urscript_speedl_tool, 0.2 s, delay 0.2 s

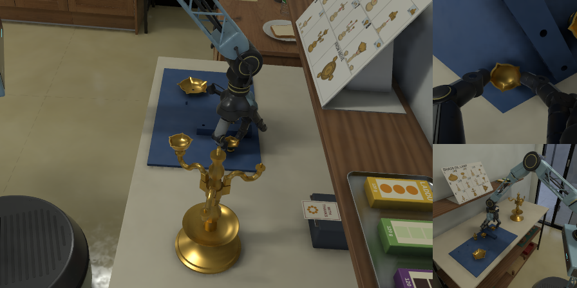R 113 857 1024, -1 100 0, 68 1 74, 43, tips 0 -34 176, 30 119 162, 0 32 178, -30 115 165. Camera 906, 5 65 76, 100 -8 0

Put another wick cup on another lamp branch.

speedl(in_tool([-0.001, 0.000, -0.018, 0.00, 0.00, 0.00]), a=5)
rq_move(208)
set_thumb([0.000, 0.000, 0.000])
set_index([0.000, -0.022, 0.012])
set_middle([0.000, 0.000, 0.000])
set_ring([0.000, -0.005, 0.005])
